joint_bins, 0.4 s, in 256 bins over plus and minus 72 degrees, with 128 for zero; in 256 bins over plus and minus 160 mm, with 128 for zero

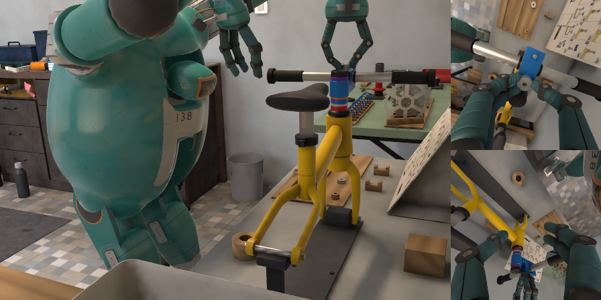R joints 101 54 -47 132 103 -95 -41, 318 -49 391, 16 22 -96, -81 59 0, 58, tips 0 -38 145, 12 37 147, -12 37 147. L joints 125 59 -92 95 -63 87 80, 470 127 382, -1 -1 -100, 94 34 -1, 14, tips 0 16 145, 12 -15 146, -12 -15 146. Torso joints 464. Base. Camera 743 -920 522, -47 83 -30, 88 47 -6

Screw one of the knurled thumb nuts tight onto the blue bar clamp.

128 128 128 128 128 128 128 116 128 128 128 128 128 128 128 128 128 121 128 138 128 123 134 42 0 128 129 129 128 128 128 128 129 127 128 128 128 128
